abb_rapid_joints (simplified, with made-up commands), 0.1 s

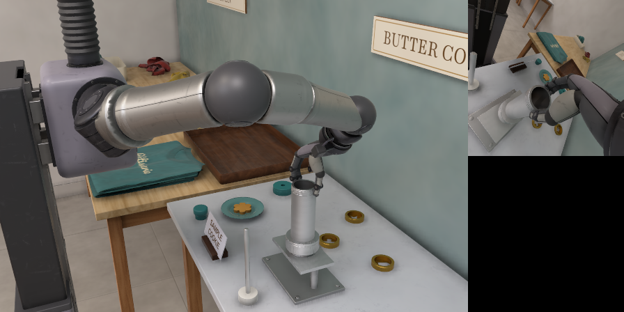R joints 127 55 36 94 150 69 88, 438 -199 1022, -7 -2 -100, -23 97 0, 42, tips 13 12 104, 19 68 105, 5 65 105, -8 36 47. Torso joints 836. Base. Camera -6 -982 1488, 31 86 -40, 93 -36 -3
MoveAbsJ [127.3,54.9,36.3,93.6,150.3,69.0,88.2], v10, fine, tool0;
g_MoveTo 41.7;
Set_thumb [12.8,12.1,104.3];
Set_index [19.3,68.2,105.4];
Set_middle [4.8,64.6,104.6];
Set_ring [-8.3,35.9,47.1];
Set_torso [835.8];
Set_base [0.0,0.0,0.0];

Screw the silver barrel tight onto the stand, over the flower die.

MoveAbsJ [143.9,64.7,21.5,108.7,141.0,45.0,122.1], v800, fine, tool0;
g_MoveTo 26.8;
Set_thumb [14.8,41.1,97.3];
Set_index [17.1,49.9,102.3];
Set_middle [5.4,53.4,101.9];
Set_ring [-8.3,35.4,47.3];
Set_base [-0.2,0.0,0.0];
